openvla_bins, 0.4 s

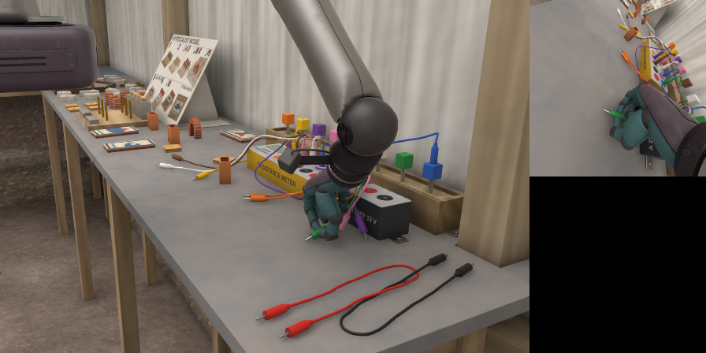R 93 99 833, 6 94 33, -34 -30 89, 0, tips 18 35 105, 19 56 107, 7 43 72, -10 40 64, -21 39 58. Base. Camera 352, 1 -95 -31

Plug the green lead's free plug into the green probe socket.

128 116 124 129 129 126 2 128 131 126 128 125 127 128 128 126 128 128 125 128 128 126 128 128 128
